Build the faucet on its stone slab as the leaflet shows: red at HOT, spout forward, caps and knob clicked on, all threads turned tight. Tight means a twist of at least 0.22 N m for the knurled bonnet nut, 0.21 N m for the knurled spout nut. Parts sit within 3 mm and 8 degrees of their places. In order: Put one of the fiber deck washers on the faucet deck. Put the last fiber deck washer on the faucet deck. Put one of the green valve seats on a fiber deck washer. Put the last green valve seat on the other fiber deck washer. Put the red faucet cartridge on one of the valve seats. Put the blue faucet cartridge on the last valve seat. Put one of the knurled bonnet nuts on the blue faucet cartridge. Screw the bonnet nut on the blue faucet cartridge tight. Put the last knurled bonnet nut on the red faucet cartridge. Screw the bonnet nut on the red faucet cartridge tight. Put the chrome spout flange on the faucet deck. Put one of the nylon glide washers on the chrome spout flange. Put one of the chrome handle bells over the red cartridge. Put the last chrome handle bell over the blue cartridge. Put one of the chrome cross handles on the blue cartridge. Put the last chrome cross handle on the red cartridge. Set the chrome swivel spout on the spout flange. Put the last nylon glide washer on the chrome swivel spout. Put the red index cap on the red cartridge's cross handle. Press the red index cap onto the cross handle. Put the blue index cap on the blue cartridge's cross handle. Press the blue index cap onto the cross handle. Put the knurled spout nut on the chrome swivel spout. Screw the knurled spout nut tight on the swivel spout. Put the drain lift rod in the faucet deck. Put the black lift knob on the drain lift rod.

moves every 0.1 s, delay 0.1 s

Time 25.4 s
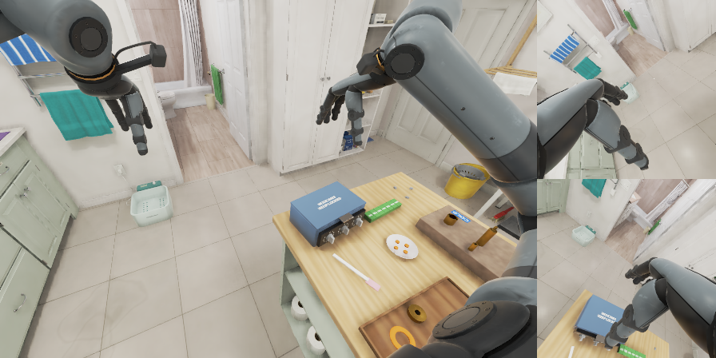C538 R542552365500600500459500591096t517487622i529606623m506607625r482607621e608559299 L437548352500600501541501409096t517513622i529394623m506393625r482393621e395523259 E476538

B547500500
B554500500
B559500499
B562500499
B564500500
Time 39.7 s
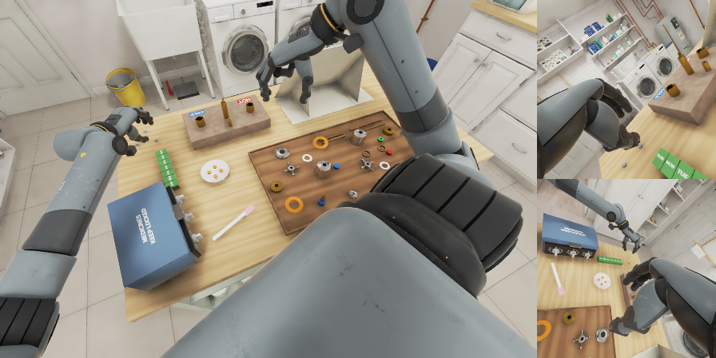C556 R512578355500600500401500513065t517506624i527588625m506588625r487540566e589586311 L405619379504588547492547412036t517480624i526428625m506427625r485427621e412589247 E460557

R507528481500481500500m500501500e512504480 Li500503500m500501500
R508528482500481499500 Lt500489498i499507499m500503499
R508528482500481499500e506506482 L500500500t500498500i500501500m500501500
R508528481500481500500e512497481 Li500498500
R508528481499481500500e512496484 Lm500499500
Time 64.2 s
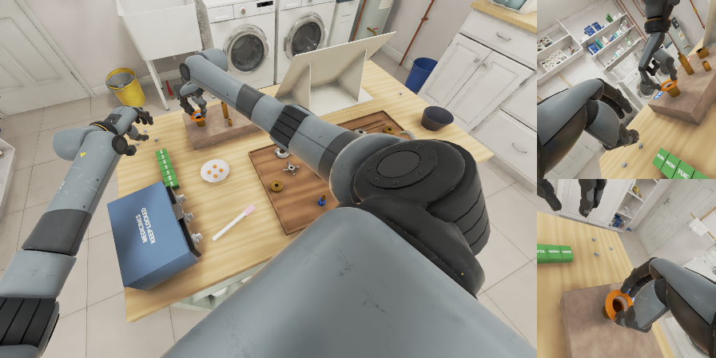C556 R436632411500600500408500539035t515519623i525568624m506572625r486543556e516581336 L405619379504588547492547412031t517477624i526429625m506429624r485429621e412589247 E460557

R502506498
R501507498499500500500
R500506499
hold
hold
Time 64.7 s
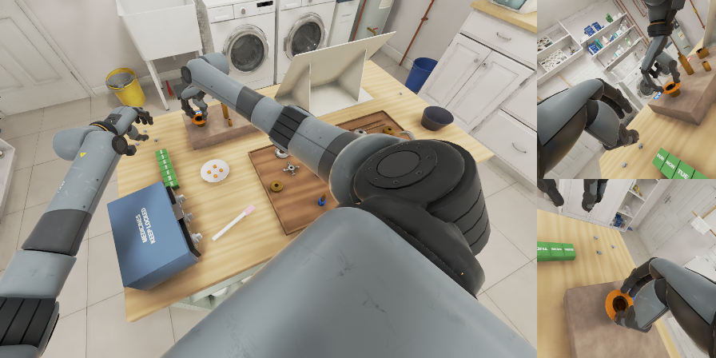C556 R436635411500600499408500539035t515519623i525568624m506572625r486543556e515581335 L405619379504588547492547412031t517477624i526429625m506429624r485429621e412589247 E460557

hold
R500506500500500501500
R500512500501500502500
R501515500
R500514500501500502500t504528493
R500509500t503519497i500496499m500491497r500499503
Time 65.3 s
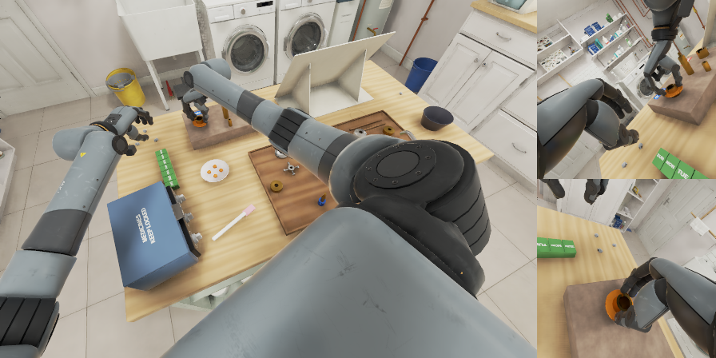C556 R436639411498600500408498539035t515519623i525568624m506572625r486543556e515582335 L405619379504588547492547412031t517477624i526429625m506429624r485429621e412589247 E460557

Rt502501500i501510501m500505499r500499505
Rt502488500i502519501m500515500r500498508
Rt502485500i502521501m500517500
Rt501483500i501513500m500512500r500499505
Rt501488500i500504500r500499503
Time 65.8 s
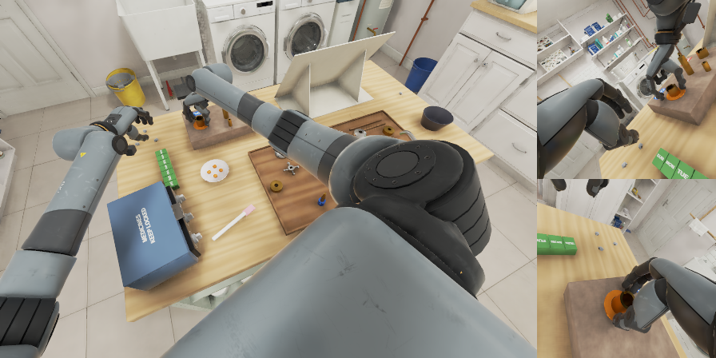C556 R436641411497600500408497539062t517508624i527586625m506586625r487541564e515583334 L405619379504588547492547412031t517477624i526429625m506429624r485429621e412589247 E460557

Rt500497500
hold
Rt500504500
R500497500
R500484499
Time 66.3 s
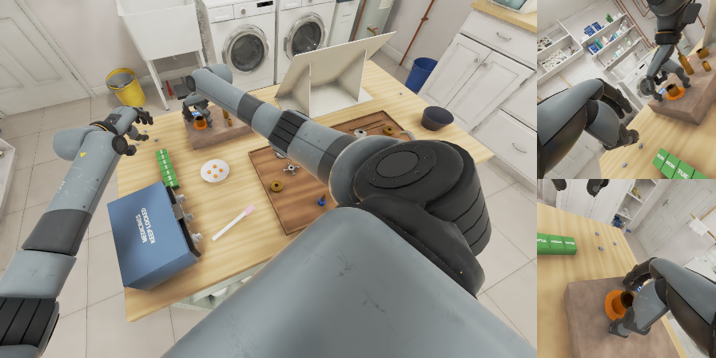C556 R436641411497600500408497539068t517504624i527588625m506588624r487540566e515583334 L405619379504588547492547412031t517477624i526429625m506429624r485429621e412589247 E460557

R501469499
R506461496500501499500
R515463492500503499500
R529481485500505499500
R542500478500507498500
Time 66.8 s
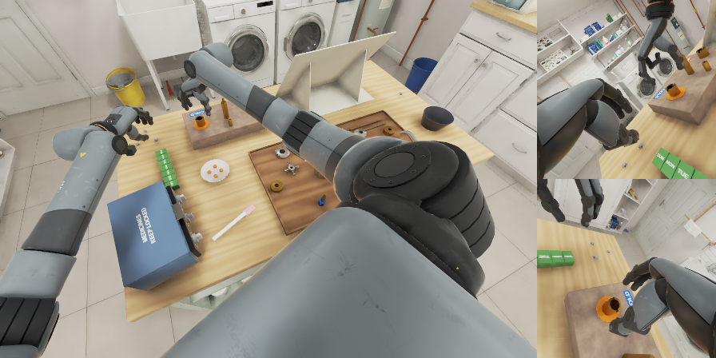C556 R440625408498600501409497542067t517505624i527588625m506588624r487540566e523585336 L405619379504588547492547412031t517477624i526429625m506429624r485429621e412589247 E460557

R549510475500508498500
R551510476500509498500
R552511480500509497500
R552511484501509497500
R553511488501509498500
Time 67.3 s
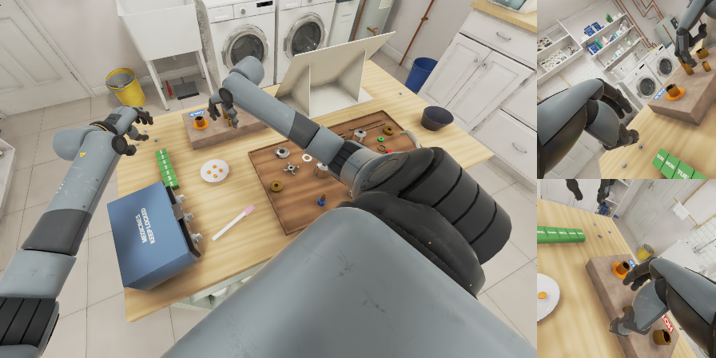C556 R467629397502600503417500556067t517505624i527588625m506588624r487540566e549598326 L405619379504588547492547412031t517477624i526429625m506429624r485429621e412589247 E460557

R554511491500509498500
R555511495500509497500
R556511498501509497500
R555511500501509498500
R554511500501509498500
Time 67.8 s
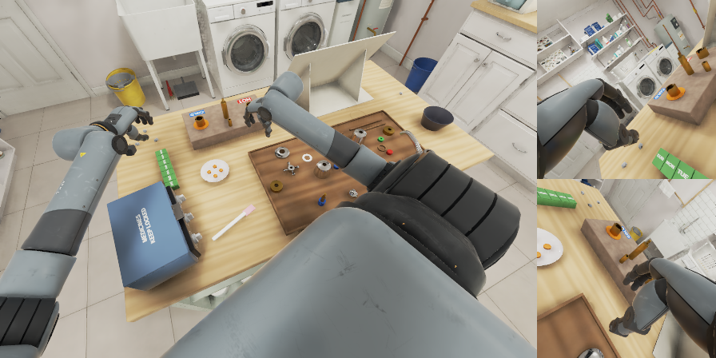C556 R500636393506600504429501570067t517505624i527588625m506588624r487540566e574601310 L405619379504588547492547412031t517477624i526429625m506429624r485429621e412589247 E460557

R555510501502509497500
R555510501502509497500
R554510500501509498500
R554510500501509498500
R554510500502509498500
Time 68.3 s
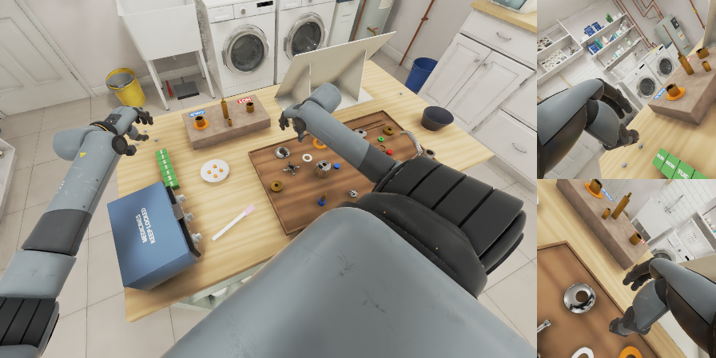C556 R527640393510599506441501580067t517505624i527588625m506588624r487540566e585599299 L405619379504588547492547412031t517477624i526429625m506429624r485429621e412589247 E460557

R553510501502509498500
R544508501502508498500
R534506500502506498500
R519503500501503499500
hold
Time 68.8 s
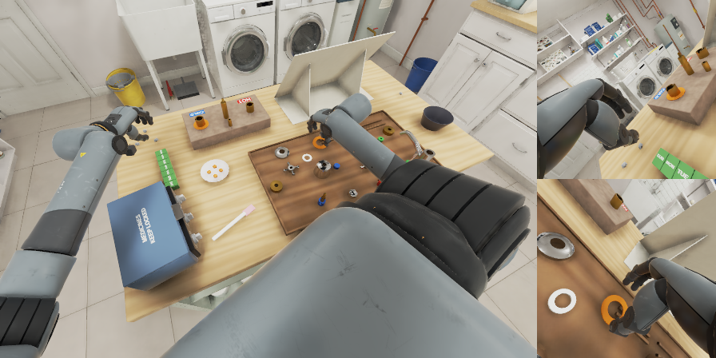C556 R551645393514599507452500588067t517505624i527588625m506588624r487540566e592598287 L405619379504588547492547412031t517477624i526429625m506429624r485429621e412589247 E460557

hold
R499500500
hold
hold
R501511498502500499500
R501520496504500499500
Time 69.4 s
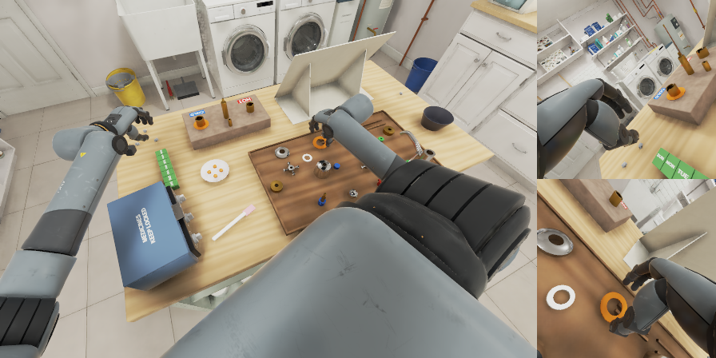C556 R551645394514599508452500588067t517505624i527588625m506588624r487540566e592598287 L405619379504588547492547412031t517477624i526429625m506429624r485429621e412589247 E460557

R501515496
R501505499
hold
hold
Rt500503500i500499499m500497500
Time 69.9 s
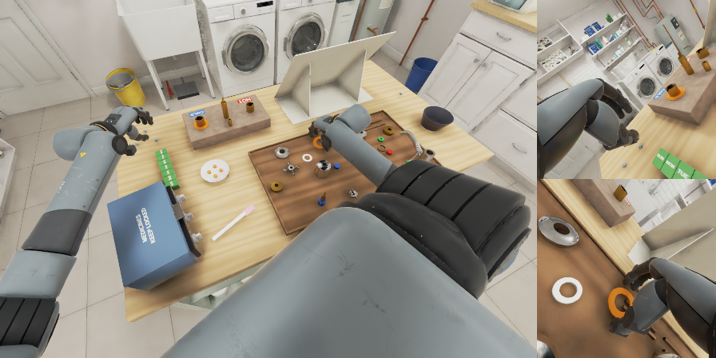C556 R551650393515598511452497588067t517505624i527588625m506588624r487540566e591600285 L405619379504588547492547412031t517477624i526429625m506429624r485429621e412589247 E460557

Rt500509500i499493499m500492500
Rt500512500i499489500m500488500
Rt500512500i499487500m500488500
Rt500510500i499488500m500488500
R500500499t500503500i500499500m500499500
Rt500502500i500501500m500500499r500500499
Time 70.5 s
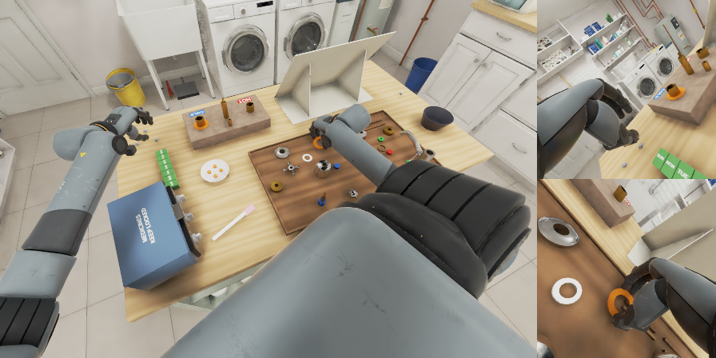C556 R551650393515598511452497588042t517517624i526575625m506575625r487540566e591600285 L405619379504588547492547412031t517477624i526429625m506429624r485429621e412589247 E460557

Rt500507499i500497500m500497499r500500498
Rt500506499
hold
Rt501508499i500495499m500495499r500501499
R500500500r500501498
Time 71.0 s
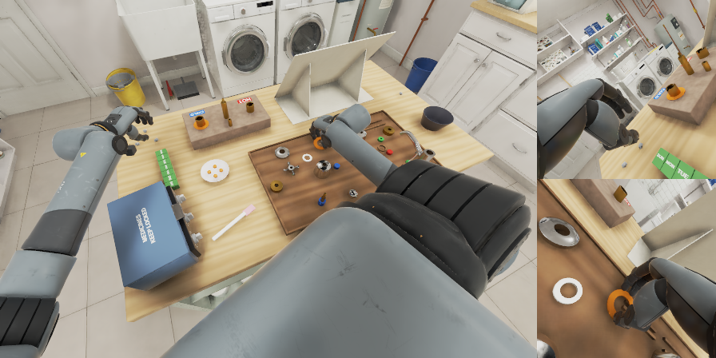C556 R551650392515598511452497588040t516518624i526575625m506574624r487540564e591600285 L405619379504588547492547412031t517477624i526429625m506429624r485429621e412589247 E460557

R500492500
R498484502t501506499m500497500
R485478509499499501500t501506499
R471477516498498501500
R460481522498498502500t501508499i500498500m500495499
